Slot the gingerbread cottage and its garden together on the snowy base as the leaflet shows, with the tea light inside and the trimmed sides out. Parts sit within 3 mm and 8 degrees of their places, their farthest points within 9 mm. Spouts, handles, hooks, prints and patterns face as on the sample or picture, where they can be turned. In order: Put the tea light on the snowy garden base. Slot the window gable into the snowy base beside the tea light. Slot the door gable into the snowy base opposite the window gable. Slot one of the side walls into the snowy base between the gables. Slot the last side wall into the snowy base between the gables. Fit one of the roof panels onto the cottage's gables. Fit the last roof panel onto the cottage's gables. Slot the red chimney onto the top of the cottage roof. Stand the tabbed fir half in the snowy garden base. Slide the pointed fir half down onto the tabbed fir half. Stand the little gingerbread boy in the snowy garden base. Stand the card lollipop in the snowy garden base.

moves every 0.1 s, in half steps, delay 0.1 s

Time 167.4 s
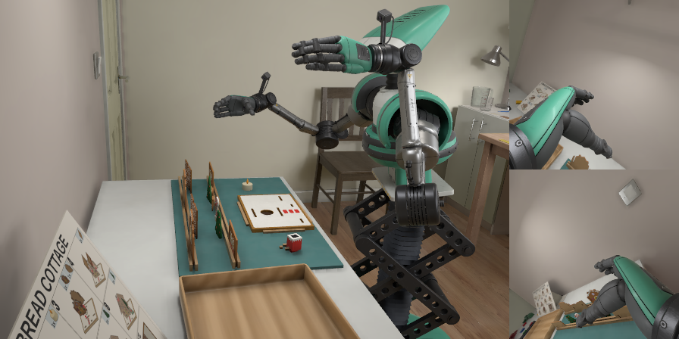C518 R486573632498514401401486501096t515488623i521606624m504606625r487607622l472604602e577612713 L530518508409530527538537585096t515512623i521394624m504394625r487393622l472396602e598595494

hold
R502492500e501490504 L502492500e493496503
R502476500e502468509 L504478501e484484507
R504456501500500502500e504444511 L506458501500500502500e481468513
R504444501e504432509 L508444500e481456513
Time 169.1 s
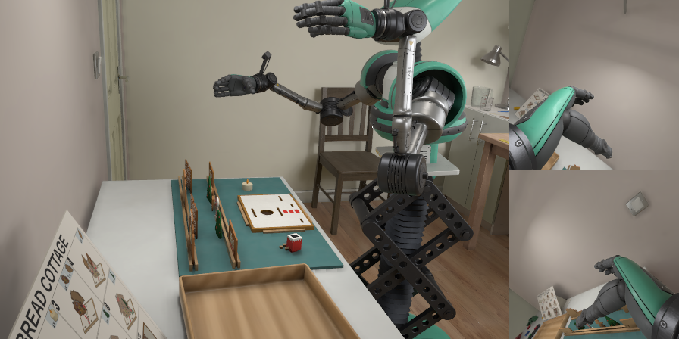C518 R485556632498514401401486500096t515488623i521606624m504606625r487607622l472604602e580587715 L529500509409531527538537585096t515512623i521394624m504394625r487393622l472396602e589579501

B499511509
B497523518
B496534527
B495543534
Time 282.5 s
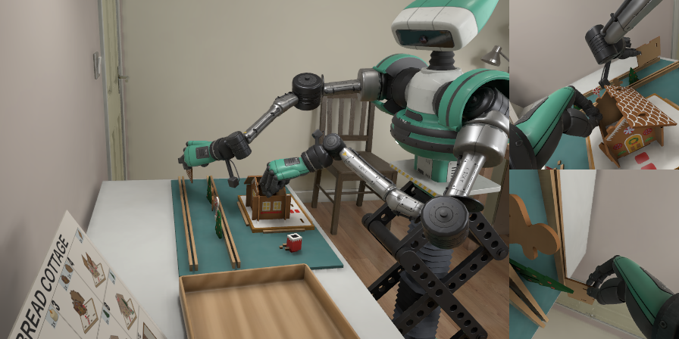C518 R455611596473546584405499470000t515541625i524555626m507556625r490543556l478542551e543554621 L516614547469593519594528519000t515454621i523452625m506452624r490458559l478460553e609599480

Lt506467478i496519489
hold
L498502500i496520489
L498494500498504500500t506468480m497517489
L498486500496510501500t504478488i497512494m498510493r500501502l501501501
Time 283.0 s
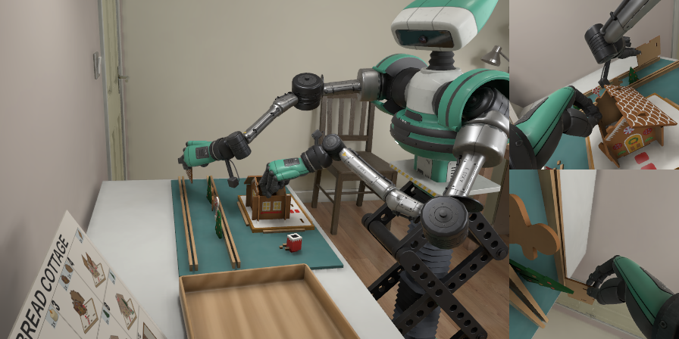C518 R455611596473546584405499470000t515541625i524555626m507556625r490543556l478542551e543554621 L516614547469593519594528519000t515453621i523451624m506452623r490457556l478459551e609599480

L500476500493518503500t501499499i500497499m500496499r501503504l501501504
L502472500489526502500t500515503i501488501m499486502r500502508l500501505
R502498500 L502472500487532504500t499516503i502488500m498487501r500501507l500501504
L502476500485536505500i501491501m500490502
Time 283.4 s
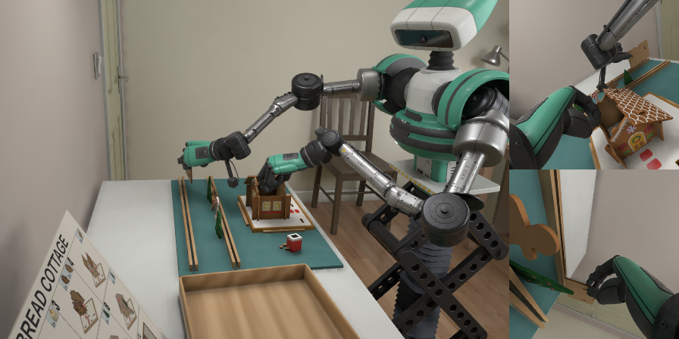C518 R455611596473546584405499470000t515541625i524555626m507556625r490543556l478542551e543554621 L515610546471594518596529504002t515460622i523443625m507443624r490460562l478460556e607596477

L502482500485538505500r500500502l500500502
L502484500485538505500m500499500r500500501
L502486500485538503500r500500501l501500502
L502488500485538503500l501500501
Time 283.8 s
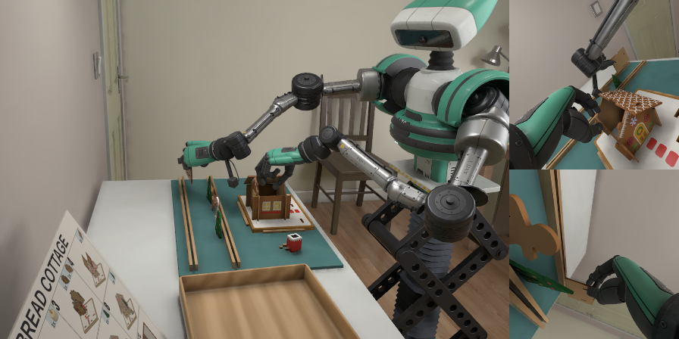C518 R455611596473546584405499470000t515541625i524555626m507556625r490543556l478542551e543554622 L516606546472595515592531476018t515470624i524436626m507436625r490460565l478460558e606590471

L502492500487538504500
L502496500487538504500l500501501
L504498501487540504500
L502500502485540501500
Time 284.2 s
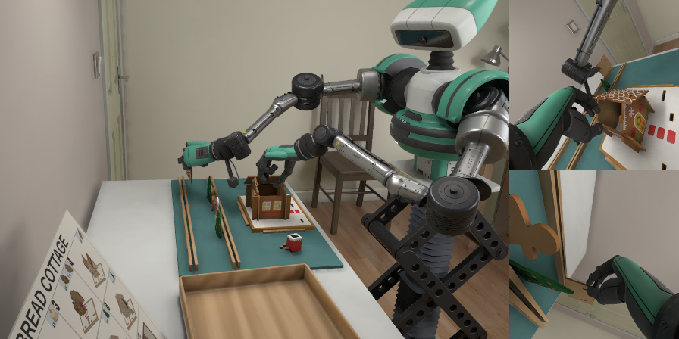C518 R455611596473546584405499470000t515541625i524555626m507556625r490543556l478542551e543554622 L516605546474596513582529450019t515470624i524436626m506436625r490460566l478461559e605584467

L502500502485538501500
L502504502487538502500
L502508500487540502500
L502510500487540502500
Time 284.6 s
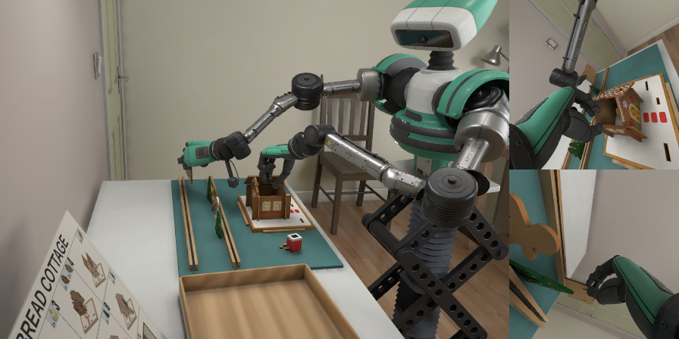C518 R455611596473546584405499470000t515541625i524555626m507556625r490543556l478542551e543554622 L517606547477597511564524427019t515470624i524436626m506436625r490460566l478461560e602579466

L502512500487540502500
L504516503487540502500
L504516503487538502500
L502516502487534502500
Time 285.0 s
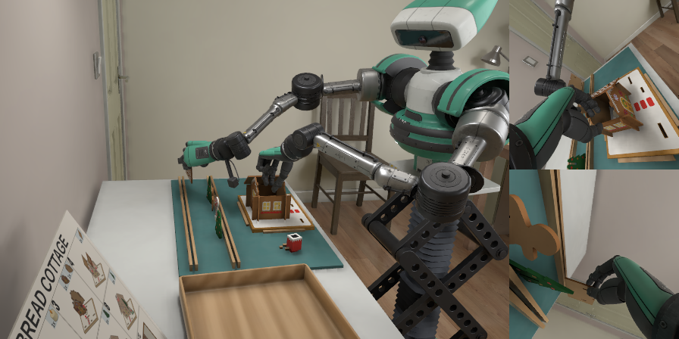C518 R455611596473546584405499470000t515541625i524555626m507556625r490543556l478542551e543554622 L517609547479597509542517411019t515470624i524436626m506436625r490460566l478461560e599577467

L502514500489530502500
Ri498494497m499496498 L502512500494522501500
L502508500496514499500
L500504500498508500500
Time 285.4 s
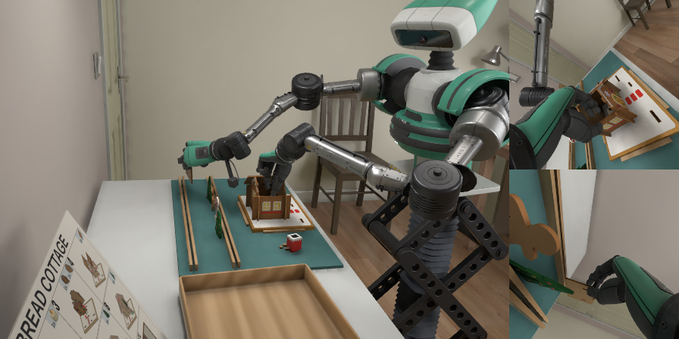C518 R455611596473546584405499470000t515541625i524555625m506556625r490543556l478542551e543554622 L517611547479598506525512404019t515470624i524436626m506436625r490460566l478461560e596577469

hold
L500500500
hold
hold
L502506500
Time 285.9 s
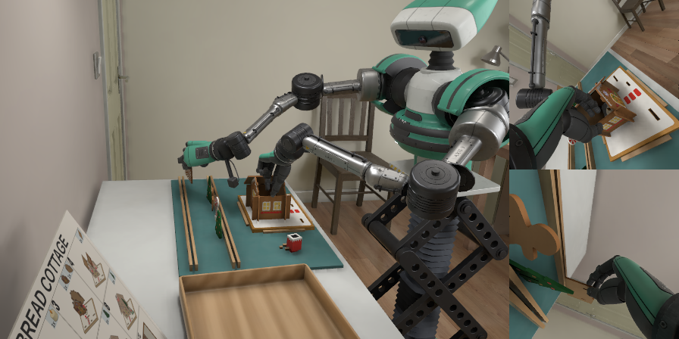C518 R455611596473546584405499470000t515541625i524555625m506556625r490543556l478542551e543554622 L517612547480598506522511403019t515470624i524436626m506436625r490460566l478461560e595577470

L502514500e502498498
L500524500
L500530500500498500500t500498500i500504499m500502500
L502530500t500496500i500506499m500504500
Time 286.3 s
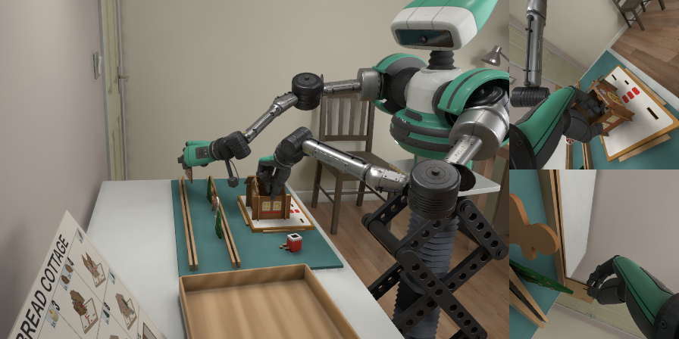C518 R455611596473546584405499470000t515541625i524555625m506556625r490543556l478542551e543554621 L517615547480598506522511403019t515470624i524436626m506437625r490460566l478461560e595577470

L500522500t500496500i500505500m500504500
Lt500496500i500504500m500504500
Lt500496500i500504500m500504500
Lt500496500i500505500m500505500
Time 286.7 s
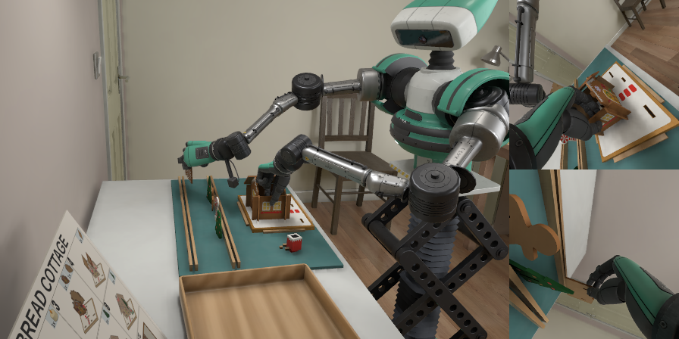C518 R455611596473546584405499470000t515541625i524555625m506556625r490543556l478542551e543554621 L517619547480598506523511403008t515465624i524443625m506441625r490460566l478461560e596579470

Lt500496500i500504500m500505500
Lt500496500i500505500m500505500
Rt501510496i499494498m500495498 Lt500499500i500502500m500501500
Lt501495498i499502499m500501499r500500499l501500499
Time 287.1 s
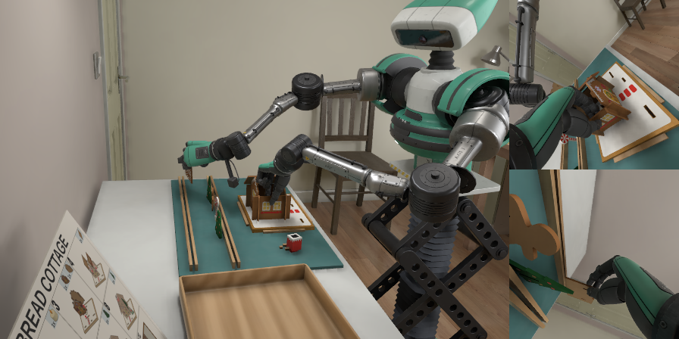C518 R455611596473546584405499470000t515541625i524555625m506556625r490543556l478542551e543554621 L517619547480598506523511403002t515463625i524446626m506446626r490460566l478461560e596579470

Lt501490497i498504498m499503498r500500497l501499497
Lt501488496i498505498m499504498
L502500500t502482493i498508496m499508496r500500497l501500497
L502502500t503474488i497513494m499512493r500500497l500500498
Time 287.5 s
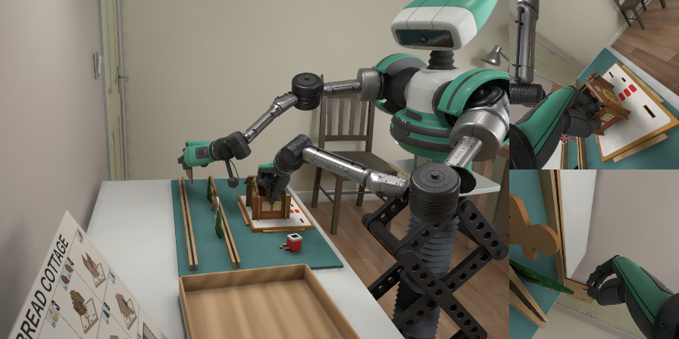C518 R455611596473546584405499470000t515541624i524555625m506556625r490543556l478542551e543554621 L517619547480598506523511403000t515461624i523447625m506446625r490460563l479460557e596579470

L500506502t504473487i497513494m499512493l500500498
L500508502t504473487i497514494m500513493r500500497l500500498
L500512502l501499498
L500516502r500499497l501499498
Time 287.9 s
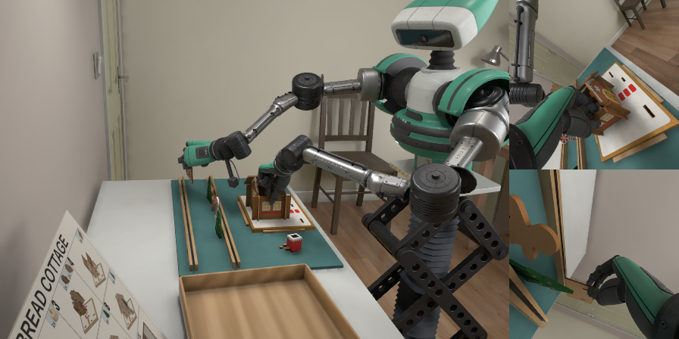C518 R455611596473546584405499470000t515541624i524555625m506556625r490543556l478542551e543554621 L517619547480598506523511403000t515460624i523447625m507447624r490460560l479460554e596579470

L500518502
L502520500r500499498l500499498
hold
L500520502
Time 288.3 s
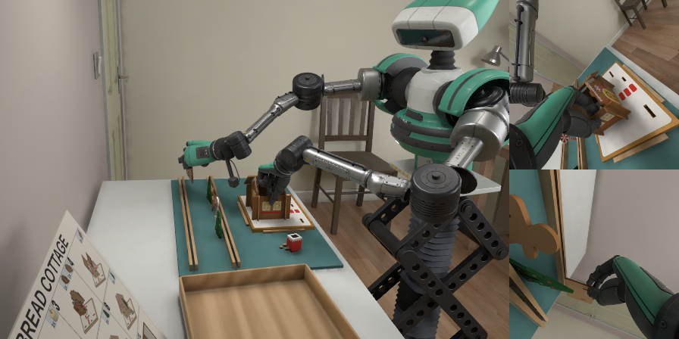C518 R455611596473546584405499470000t515541624i524555625m506556625r490543556l478542551e543554621 L517620547479598507523511403000t515460624i523448625m509447624r490459558l479459552e596579471

Lr499499499l500499499
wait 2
L502516500t504469484i496515493m496513493r500498499
L502512500t504468484i496516493
L500506502i498516492m496514492
L498502500500500498500
